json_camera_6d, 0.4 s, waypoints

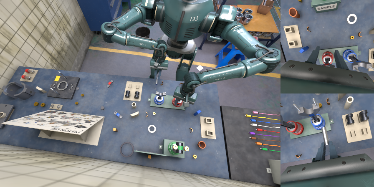R 116 -112 860, -3 76 65, -99 -10 8, 14. L 238 69 740, 2 61 79, -88 -36 30, 48. Base. Camera 1697, -4 -41 -91
{"right": {"position": [0.116, -0.112, 0.860], "rotation": [-0.127, 0.646, -0.753, -0.991, -0.104, 0.078], "gripper": 0.014}, "left": {"position": [0.238, 0.069, 0.740], "rotation": [-0.473, 0.699, -0.536, -0.881, -0.364, 0.302], "gripper": 0.048}, "base": [0.000, 0.000, 0.000]}

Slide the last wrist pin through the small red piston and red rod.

{"right": {"position": [0.224, -0.084, 0.861], "rotation": [-0.115, 0.647, -0.754, -0.993, -0.090, 0.075], "gripper": 0.000}, "left": {"position": [0.276, 0.170, 0.745], "rotation": [-0.910, 0.381, -0.165, -0.413, -0.789, 0.455], "gripper": 0.046}, "base": [0.000, 0.000, 0.000]}
